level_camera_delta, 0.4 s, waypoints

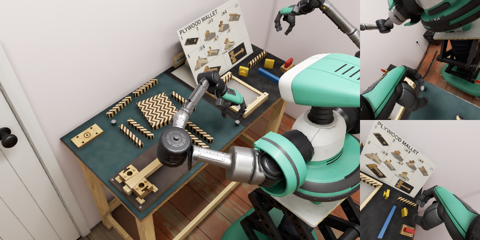R 452 860 1286, 0 100 0, -60 0 80, 25, tips 15 27 124, 23 67 125, 7 67 126, -10 40 66, -22 40 59. L 204 1004 913, 0 100 -1, -99 0 -16, 37, tips 15 -21 125, 24 -72 125, 6 -73 125, -10 -40 66, -21 -39 60. Base. Camera 1116, 0 75 66, 100 0 0

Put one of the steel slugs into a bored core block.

R498500498500499499499t500500500i500500500m500500500r500499500l500500499 L499499499500500500501t500500500i500500500m500500500r500500499l501499499 B508441500
